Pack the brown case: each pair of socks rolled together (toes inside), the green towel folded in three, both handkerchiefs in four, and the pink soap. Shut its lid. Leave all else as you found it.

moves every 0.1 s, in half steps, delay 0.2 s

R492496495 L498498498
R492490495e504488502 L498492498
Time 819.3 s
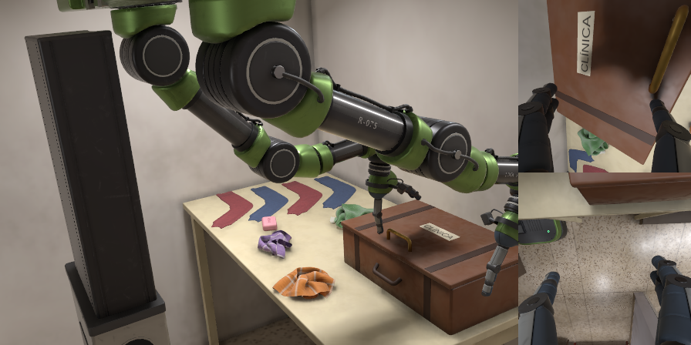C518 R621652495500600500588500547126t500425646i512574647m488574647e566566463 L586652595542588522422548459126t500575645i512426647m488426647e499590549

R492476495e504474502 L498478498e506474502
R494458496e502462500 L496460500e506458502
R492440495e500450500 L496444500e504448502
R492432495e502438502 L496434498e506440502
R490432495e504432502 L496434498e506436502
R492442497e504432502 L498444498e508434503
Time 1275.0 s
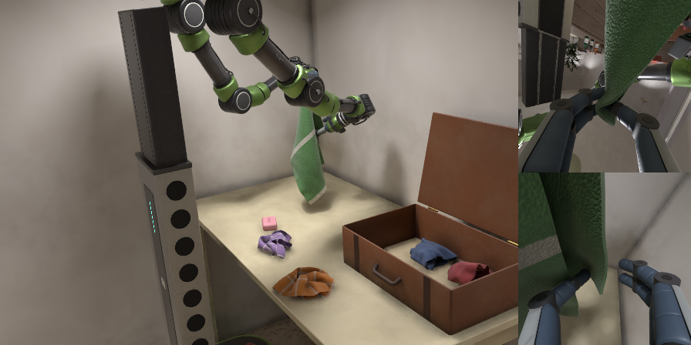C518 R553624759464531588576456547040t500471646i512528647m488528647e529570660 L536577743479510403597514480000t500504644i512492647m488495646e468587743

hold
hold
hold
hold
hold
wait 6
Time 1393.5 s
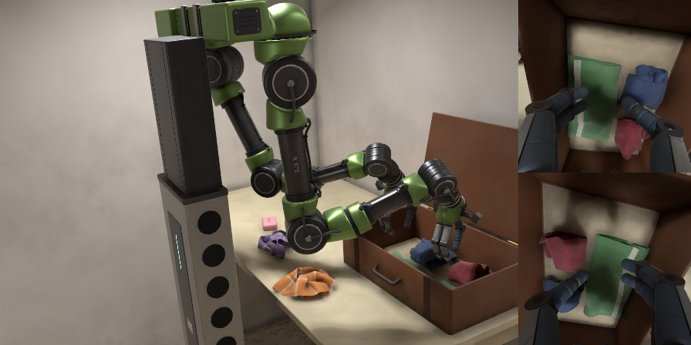C518 R612664561501600500427500432046t500468645i512532646m488531646e517637547 L589664603500600499589500545047t500532646i512469647m488469647e497630631

R496486502 L498486502
hold
hold
hold
R498494502 L498494500
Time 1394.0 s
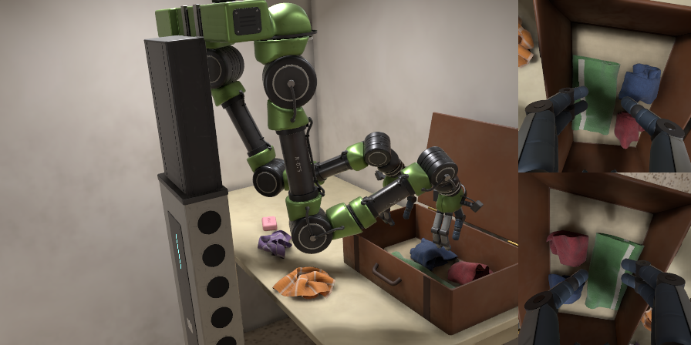C518 R612660561500600500427500432046t500468645i512532646m488531646e519637547 L588660603500600499589501545047t500532646i512469647m488469647e498630631

R498480502e502482500 L498480500e500482500
R498462502e502464500 L498462500e500464500
R498446500e502448500 L498446502e500448500
R498440500e502444500 L496440502e500444500
R496442500e502444500 L496444502e500444500
R498456502e500454500 L498458502e500454500
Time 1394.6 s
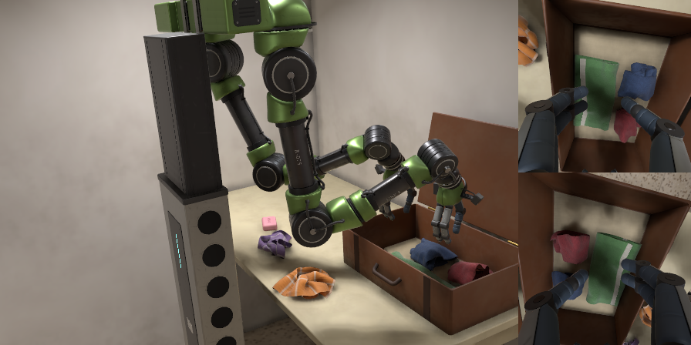C518 R612654561500600500427500432046t500468645i512532646m488531646e519633547 L589654603500600499589501545047t500532646i512469647m488469647e498626631

hold
hold
hold
hold
R466502495500490500500t500493500i500506500m500507500 L471502516500490498500t500507500i500493500m500493500
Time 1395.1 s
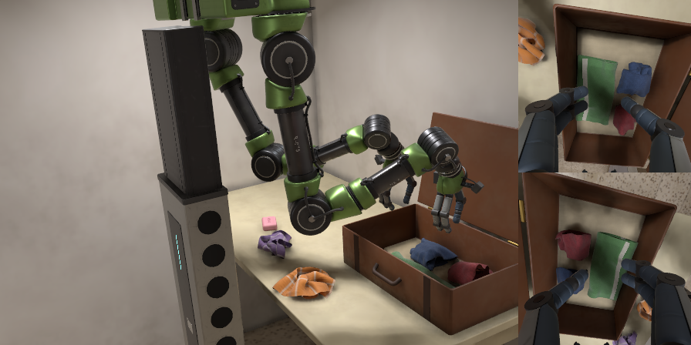C518 R612648561500600500427500432046t500468645i512532646m488531646e519625547 L589648603500600500589501545047t500532646i512469647m488469647e498618631

R437506491500480500500 L445506532500480498500
R411510487502474500500 L424510546502472500500
R403510484502472500500 L415510551502470500500
R401512484500470500500 L415512553502470500500m500499500
R403514484500470500500 L417514553500470500500
R405514486500470500500 L419514554500468500500
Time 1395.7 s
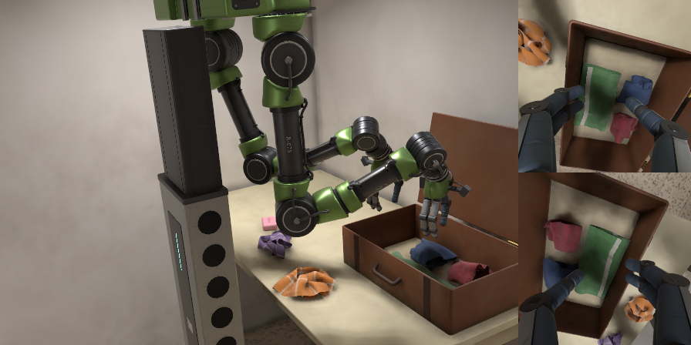C518 R599650558500600500437500422059t500461645i512537646m488537646e505625547 L577649610500600500581500558060t500539646i512462647m488462647e487622636

R405514486500470502500 L417516551500468500500
R405518488500470502500 L418520549502466500500
R409524488500470502500 L418526545502464500500
R426522492500476500500 L420530544502462502500
R456514496 L424532542500464502500
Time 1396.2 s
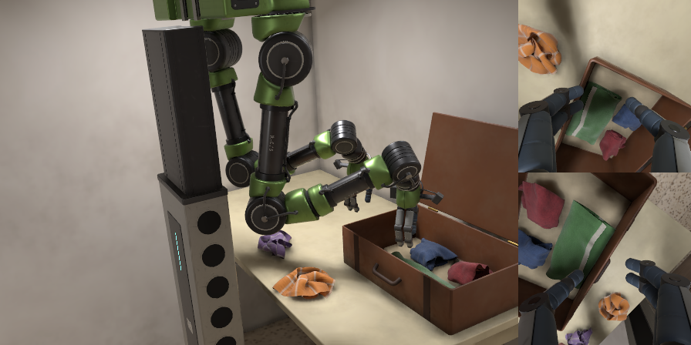C518 R580653555500600500455500411059t500461645i512537646m488538646e488622550 L561653620501600500566499575060t500539646i512462647m488462647e473625643

R480506498 L447522530500474500500
L470512518
L490504505
hold
hold
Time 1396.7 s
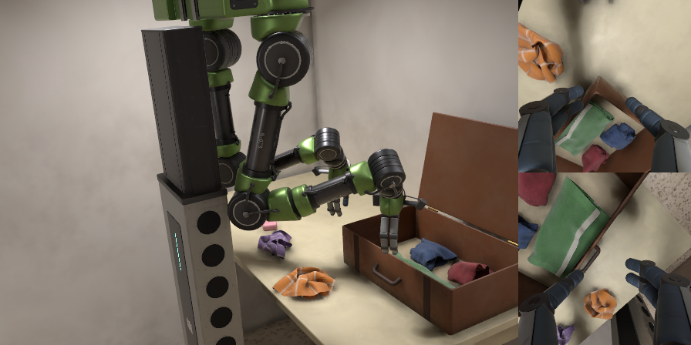C518 R572655554500600500463500407059t500461645i512537646m488538646e483620552 L549658627501600500551499586060t500539646i512462647m488462647e465625647

hold
hold
hold
B497507500
B492520500
B487534500
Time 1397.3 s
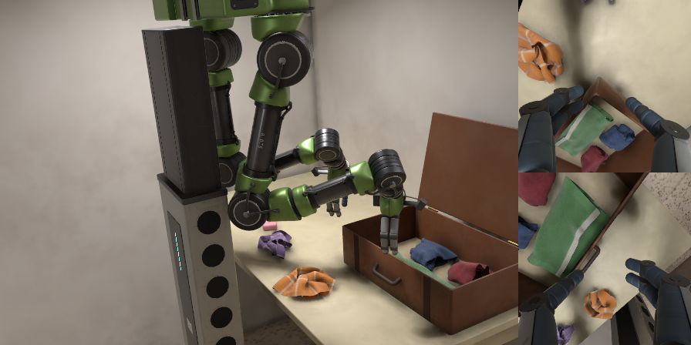C518 R572656554500600500463500407059t500461645i512537646m488538646e483620552 L549658627500600500550499586060t500539646i512462647m488462647e464625647

B482545500
B479553500
B478556500
B479554500
B482547500
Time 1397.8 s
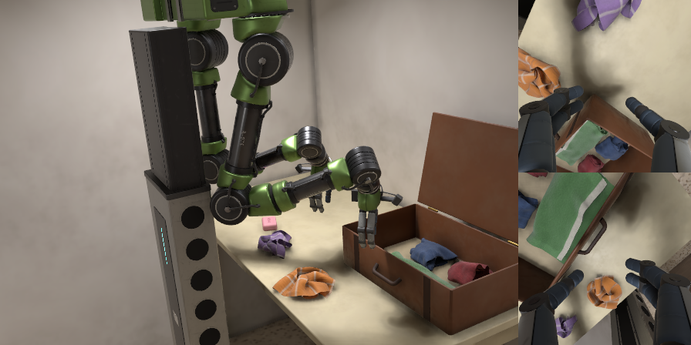C518 R555655571500600500463500407059t500461645i512537646m488538646e463620570 L532658643501600500550499586060t500539646i512462647m488462647e445625665

B486537500
B491524501
B496511501
hold
hold
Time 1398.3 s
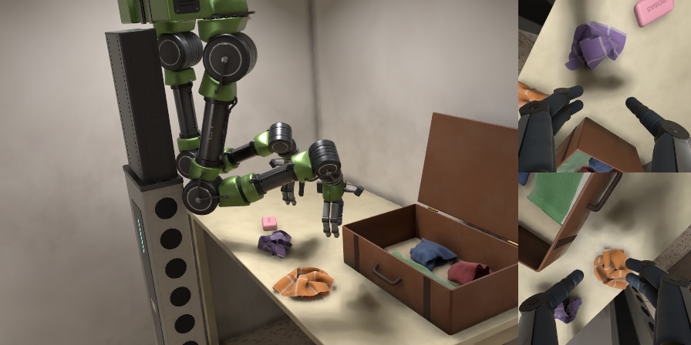C518 R539655586500600500463500407059t500461645i512537646m488538646e451620583 L516658659501600500550500586060t500539646i512462647m488462647e432625678

hold
hold
hold
hold
B493500500
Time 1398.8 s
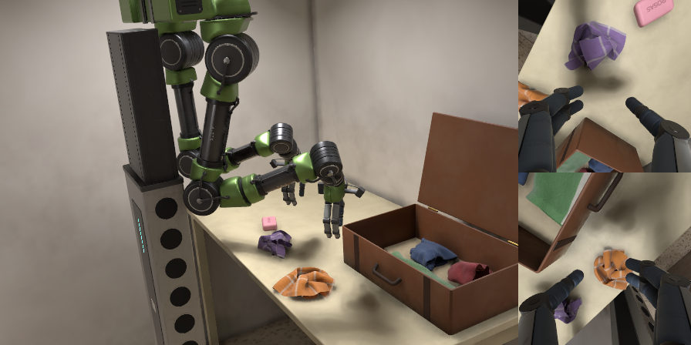C518 R540656585500600500463500407059t500461645i512537646m488538646e451620583 L517658657500600501550499586060t500539646i512462647m488462647e432625678

B481500500
B466499500
B453500500
B444500501
B439500501
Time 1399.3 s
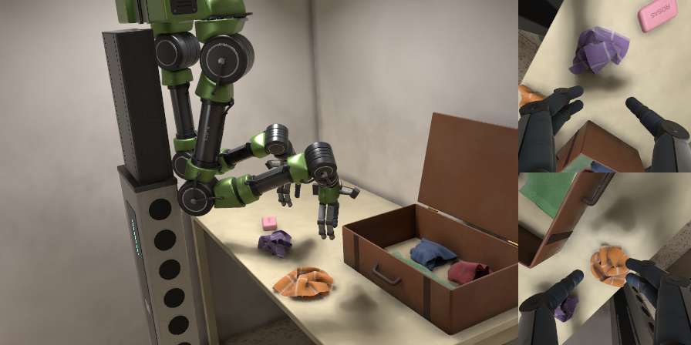C518 R532656582499600500463500407059t500461645i512537646m488538646e439620577 L509658654500600500550500586060t500539646i512462647m488462647e420625672

B440500501
B445500500
B454500500
B466500500
B480500500
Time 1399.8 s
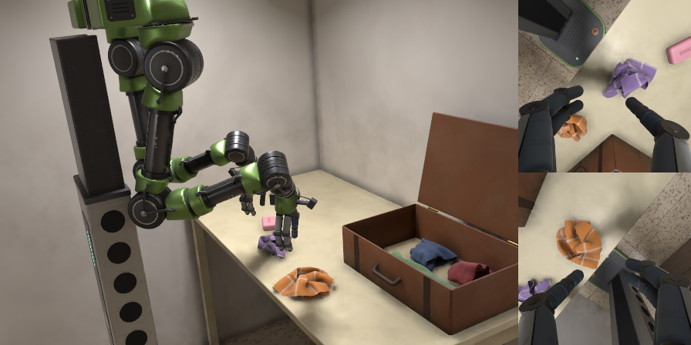C518 R504655569501600500463501407059t500461645i512537646m488538646e416620566 L481658641501600501550499587060t500539646i512462647m488462647e397625661

hold
hold
hold
hold
hold
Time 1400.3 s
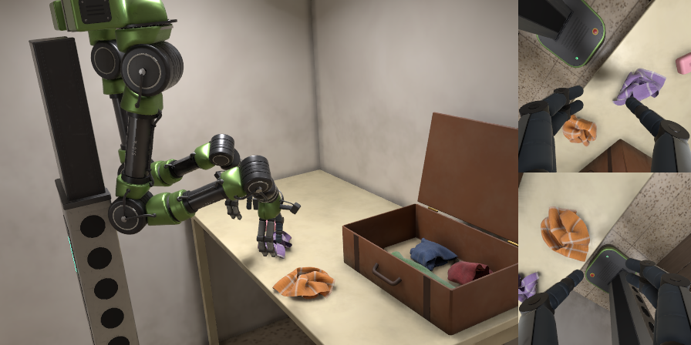C518 R497656565500600500463500407059t500461645i512537646m488538646e408620562 L473658637500600500550499587060t500539646i512462647m488462647e389625657

hold
R503502512500486494500t500507500i500494500m500494500 L496502506501488492500t500493500i500507500m500507500 B500500500
R518508528501472490500t500512500i500488500m500488500 L503506516501476486500t500488500i500512500m500512500
R529512539501460488500t500505500i500497500m500496500 L506510523501466482500t500495500i500504500m500504500
R531514541501456486500t500505499i500496500m500496500 L506512525504464480500t500494499i500504499m500504499
